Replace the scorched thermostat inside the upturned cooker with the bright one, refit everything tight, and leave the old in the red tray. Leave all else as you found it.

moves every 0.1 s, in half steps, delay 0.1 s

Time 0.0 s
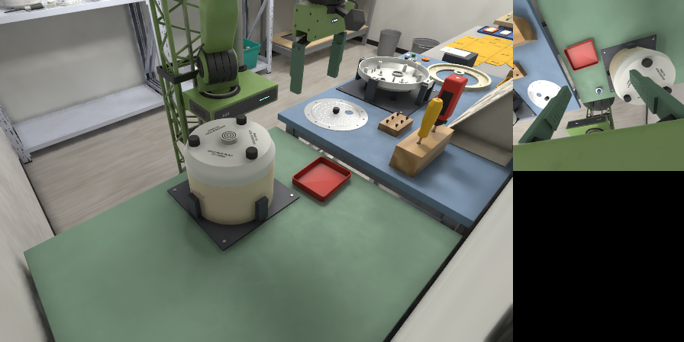C541 R531569397500600500425500434104e488456492

hold
B500502496
B500506487
B500511475
B500517462
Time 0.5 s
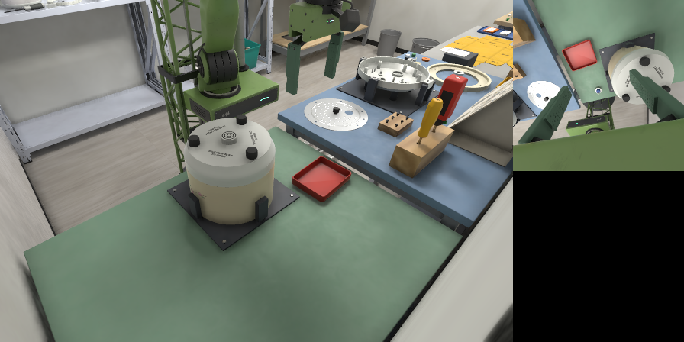C541 R528569396500600500423500436104e488456492

B499523451
B498527442
B497531434
B495533428
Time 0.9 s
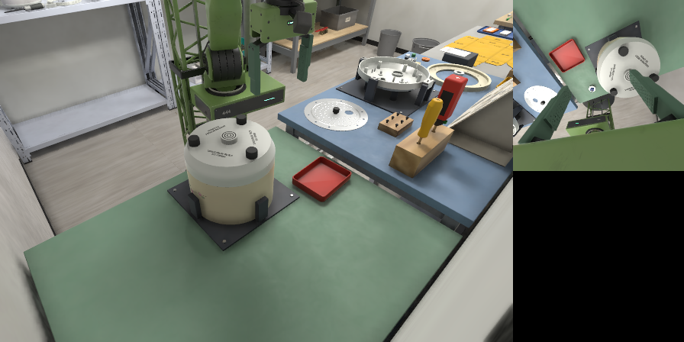C541 R509569393500600500414500449104e485456494

B492534425
B490534425
B489534426
B488531429
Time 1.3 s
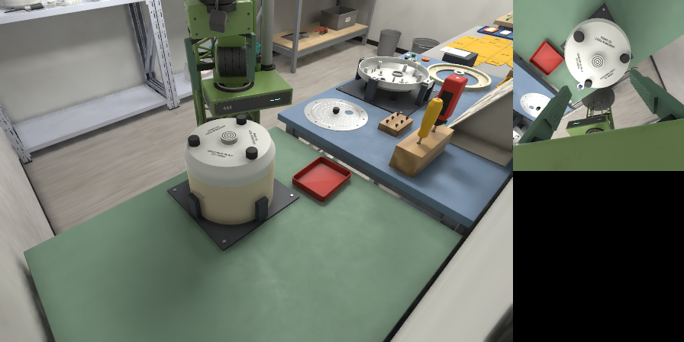C541 R481569398500600500405500470104e480456501

B487527434
B487523442
B488519451
B491515462
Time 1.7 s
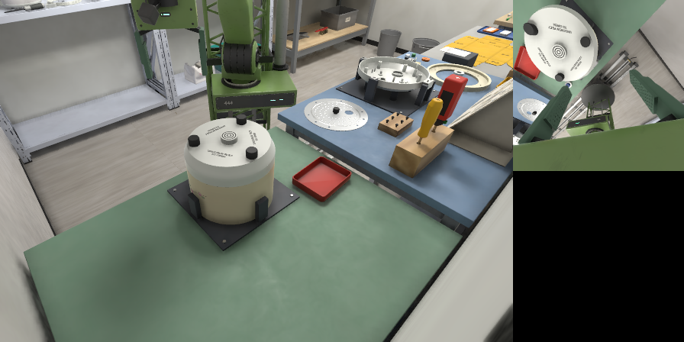C541 R456569408500600500401500489104e476456510

B494510475
B496504488
hold
hold
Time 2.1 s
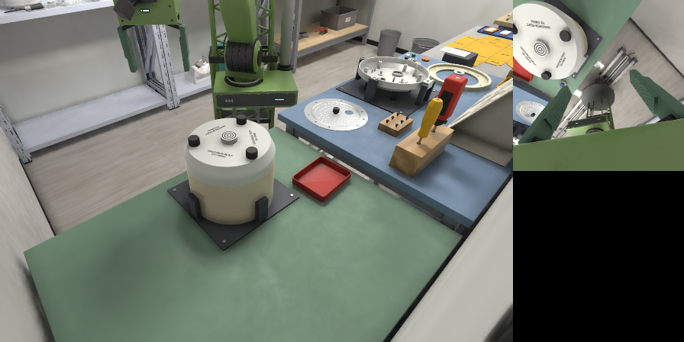C541 R448569414500600500400500495104e474456514

hold
hold
R500498500
R500488500e500488500
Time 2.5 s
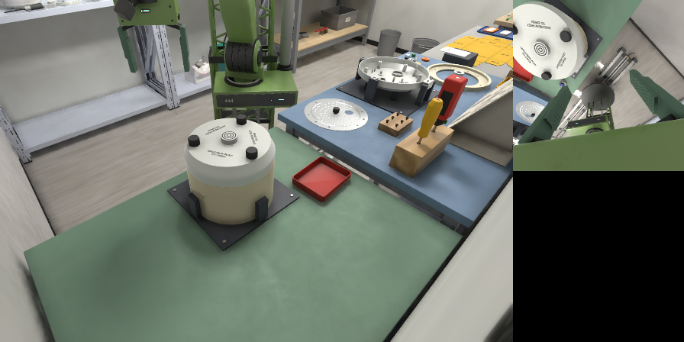C541 R448569413500600500400500495104e474456514

R500474500e500472500
R500466500e500464498
R500470500e500466498
R500482500e500480500
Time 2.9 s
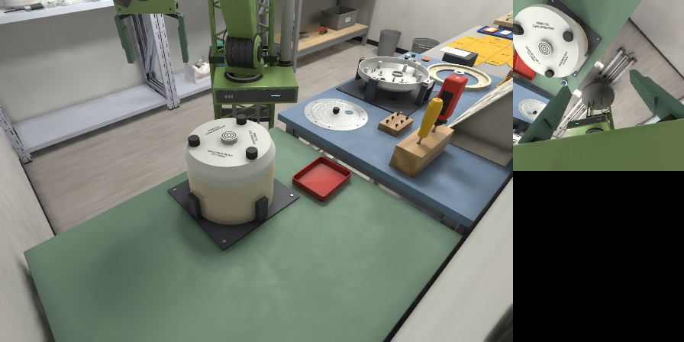C541 R448563413500600500400500495104e474451514

hold
hold
R500498500
hold
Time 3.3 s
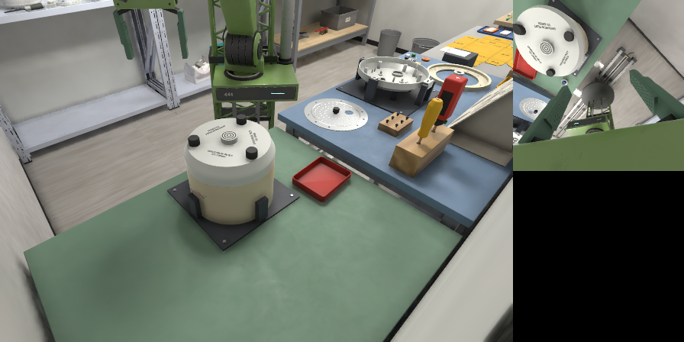C541 R448562413500600500400500495104e474449514

hold
R508504495500514500500
R521508486500536500500
R534512477500554500500
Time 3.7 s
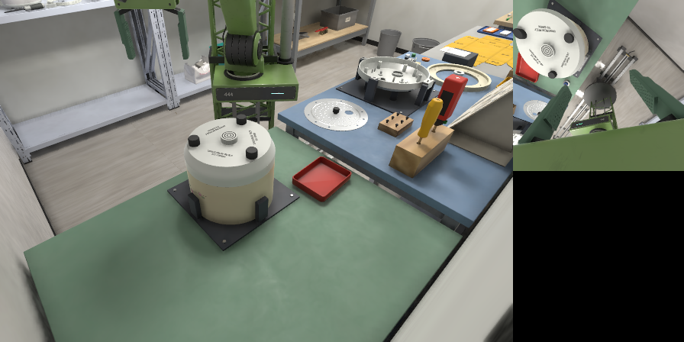C541 R450562412500600500400500503104e474449514

R540516474500566500500
R542518472500570500500
R543518470500572500500
R544518472500572500500
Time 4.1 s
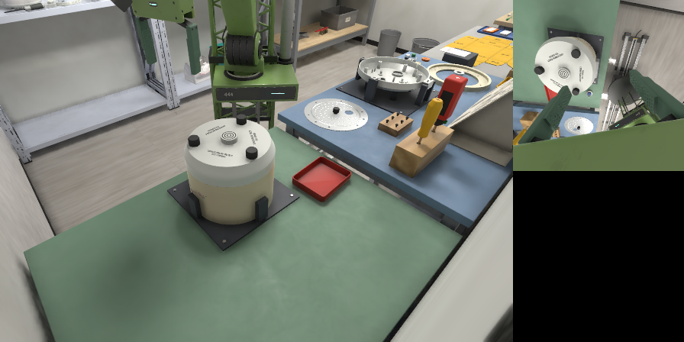C541 R458566406500600500414500551104e476450509

R544516472500572500500
R544516472498572500500
R544518472498572498500
R542516474500572498500
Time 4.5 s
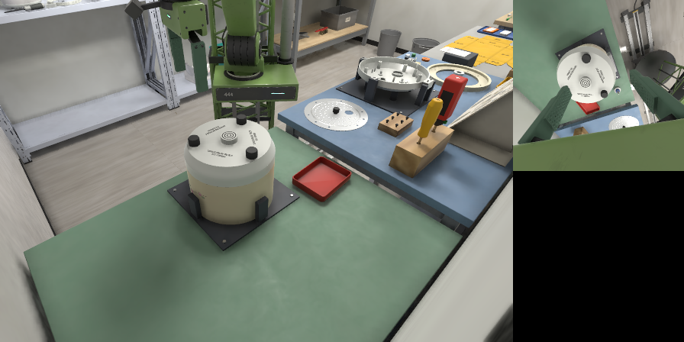C541 R468569400500600500453500588104e480453503

R542516472500572500500
R544518472500572500500
R544516472500572500500
R541516470500572500500
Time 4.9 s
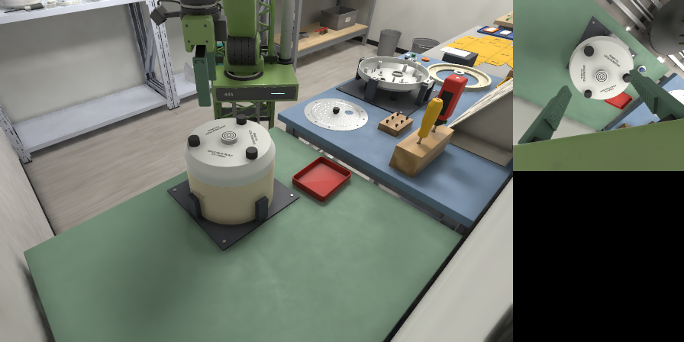C541 R477573394500600500506500600104e483455497

R544518472498572500500
R544518472498572500500
R544518472500572500500
R543522470500574498500
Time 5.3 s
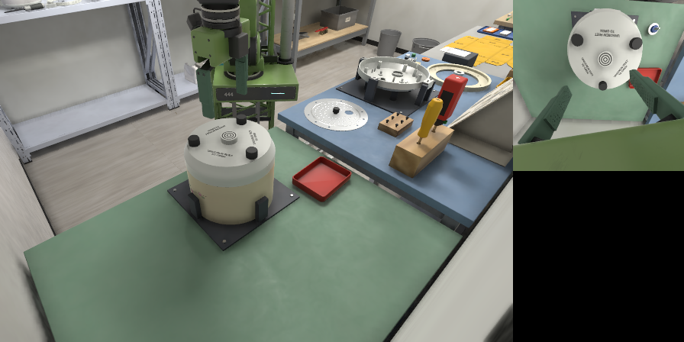C541 R487577388500600500558500582104e487458491

R544528472500574498500
R542534474500570500500
R534540477500558500500
R521542484500536500500
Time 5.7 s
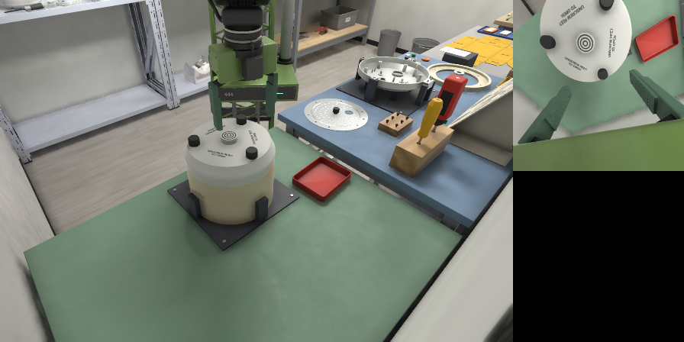C541 R496584382500600500591500541104e491463483

R510534495498518500500
R506522497
R500508500
hold
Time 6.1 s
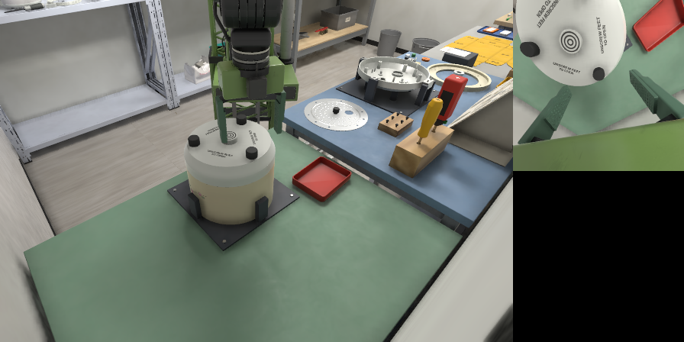C541 R498590380500600500596500529104e493465479

R500502500
hold
R500500500
hold
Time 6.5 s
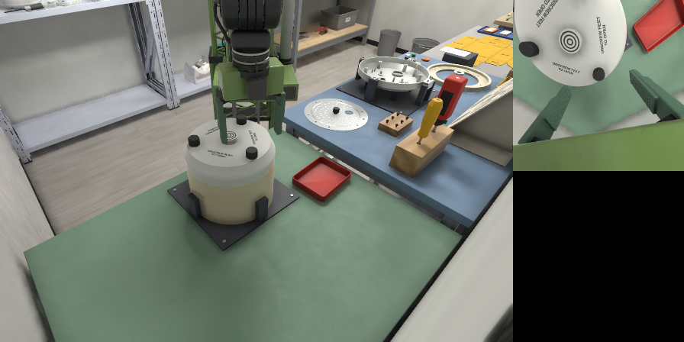C541 R498590380500600500596500529104e493466478

hold
hold
R500514500500500500460
R502528500502500500460
R502534498502500500460
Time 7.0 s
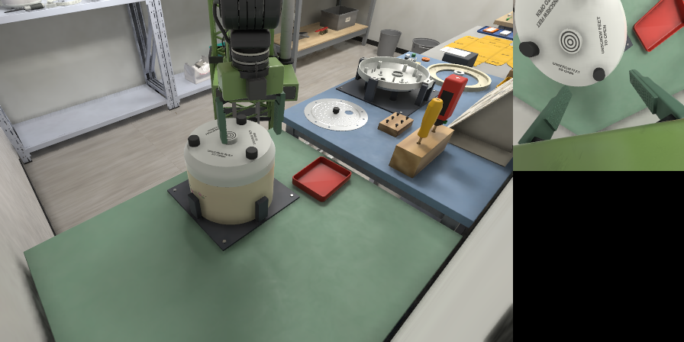C541 R498591380500600500596500529100e493466478

R500534498500500500460
R500534500500500500464
R500534500
R500530500
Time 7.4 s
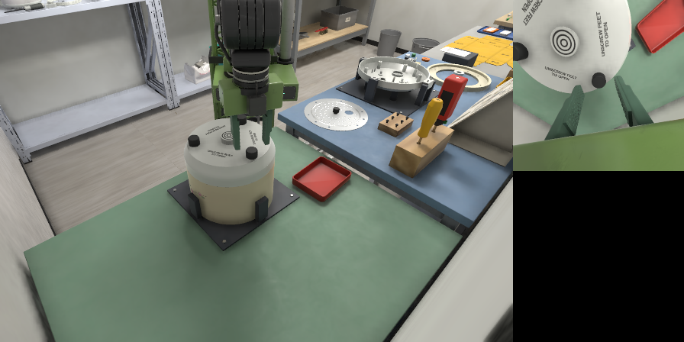C541 R498599380500600501596500529045e493468474

R500528500
R500520500
R500512500
hold
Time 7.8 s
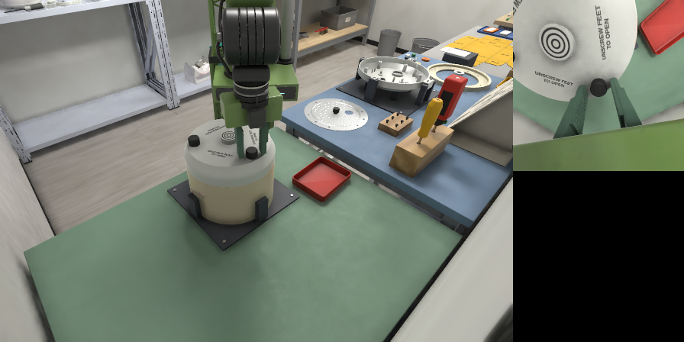C541 R498605380500600501596500529038e493471471

R500502500
hold
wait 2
R500500500500500500462
hold
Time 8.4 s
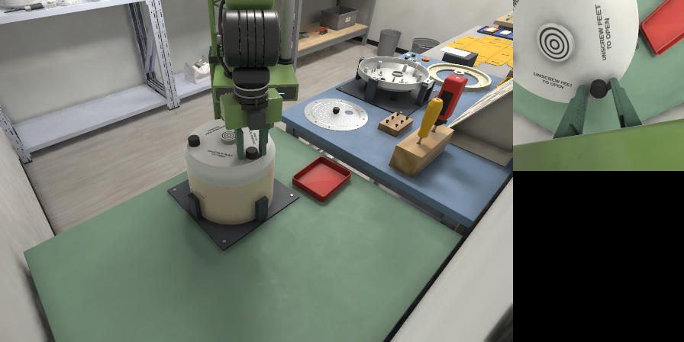C541 R498605380500600501596500529038e493471471

hold
hold
hold
hold
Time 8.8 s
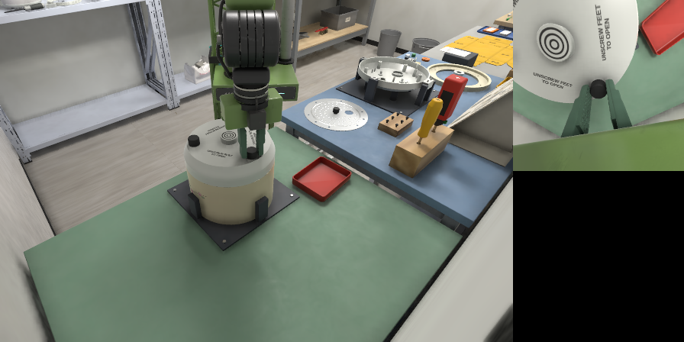C541 R498605380500600501596500529025e493471471

R500500500500480500500
R500500500500448500500
R500500500498426500500
R500500500500420500500
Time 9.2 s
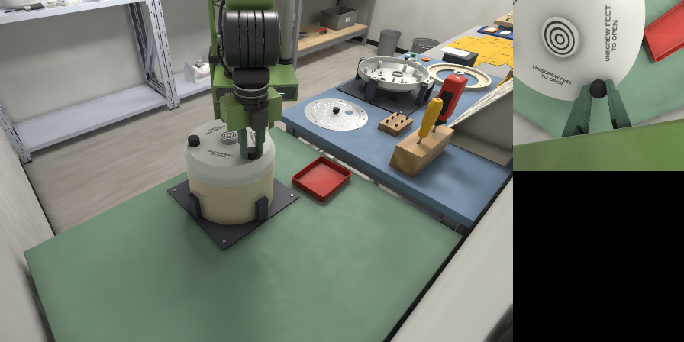C541 R498605380500600501589500546024e493471471

R500500500500418500500
R500500500500418500500
R500500500500420500500
R500500500500420500500
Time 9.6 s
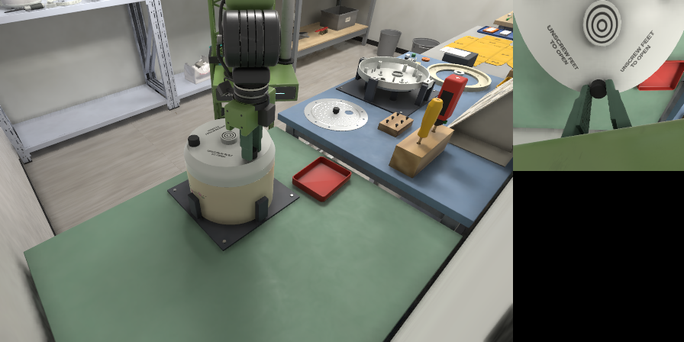C541 R498605380500600500546500589024e493471471

R500500500500418500500
R500500500500418500500
R500500500500418500500
R500500500500418500500
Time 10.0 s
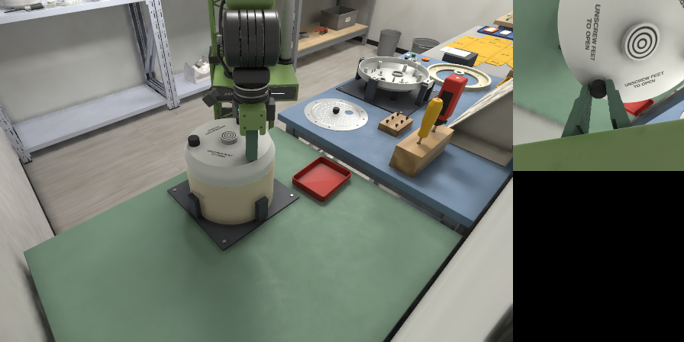C541 R498605380500600500486500599024e493471471

R500500500500420500500
R500500500500420500500
R500500500500418500500
R500500500500418500500
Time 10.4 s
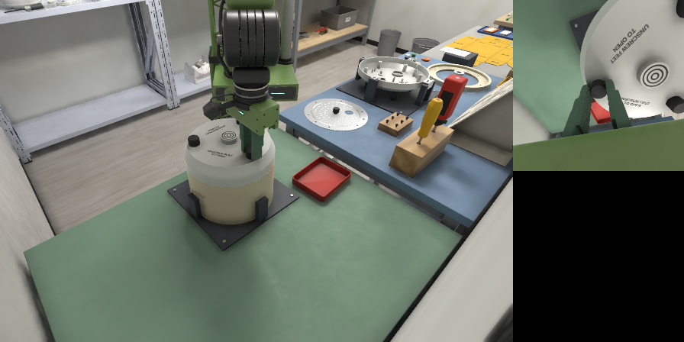C541 R498605380500600500431500573024e493471471

R500500500500420500500
R500500500500420500500
R500500500500418500500
R500500500500418500500
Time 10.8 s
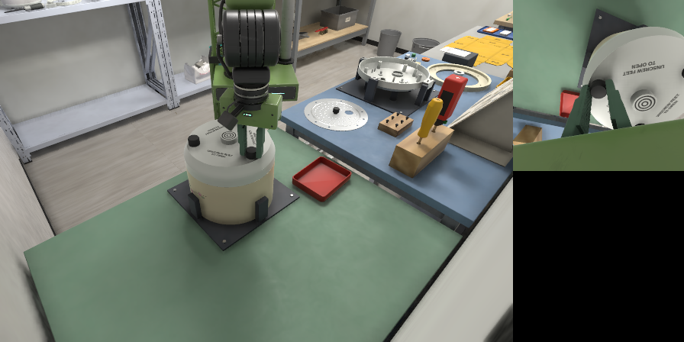C541 R498605380500600500402500520024e493471471

R500500500500418500500
R500500500500418500500
R500500500500420500500
R500500500500420500500
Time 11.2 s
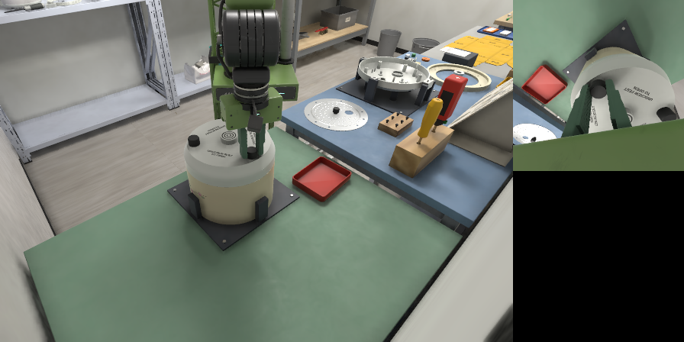C541 R498605380500600500409500459024e493471471

R500500500500418500500
R500500500500418500500
R500500500500420500500
R500500500500420500500
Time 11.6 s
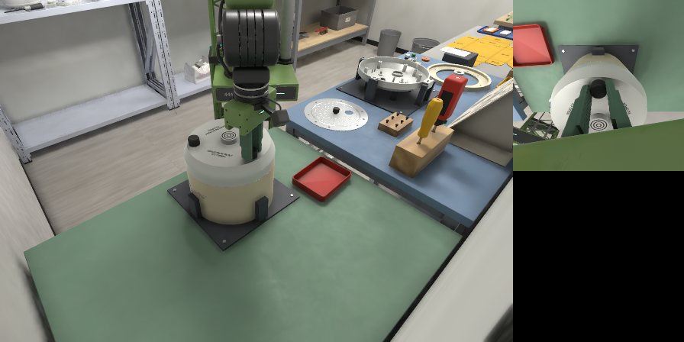C541 R498605380500600500450500414024e493471471

R500500500500418500500
R500500500500418500500
R500500500500418500500
R500500500500418500500
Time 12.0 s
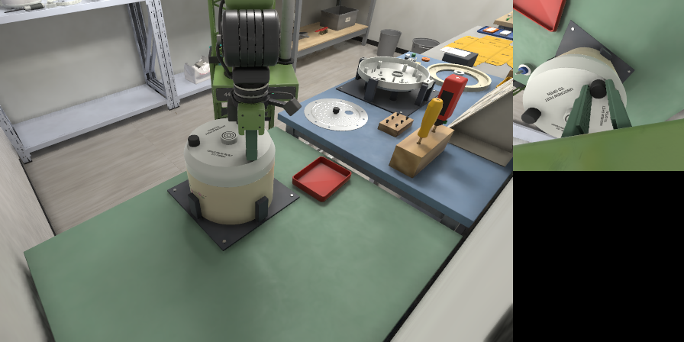C541 R498605380500600500509500400024e493471471

R500500500500420500500
R500500500500420500500
R500500500500418500500
R500500500500418500500
